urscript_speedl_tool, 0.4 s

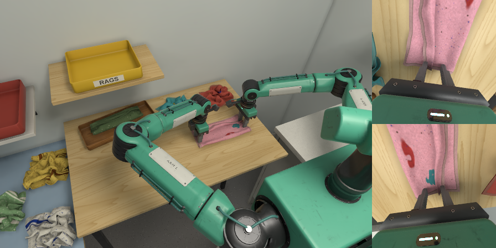R 287 901 825, 0 100 0, -38 0 92, 34. L 62 902 730, 1 100 -1, 39 -1 -92, 34. Base. Camera 921, 0 74 67, 100 -1 0

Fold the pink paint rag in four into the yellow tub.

speedl(in_tool([0.000, 0.002, -0.029, -0.01, 0.01, 0.00]), a=5) # right
rq_move(175) # right
speedl(in_tool([0.000, -0.002, -0.028, 0.03, -0.01, 0.00]), a=5) # left
rq_move(175) # left
set_base([0.000, 0.000, 0.000])
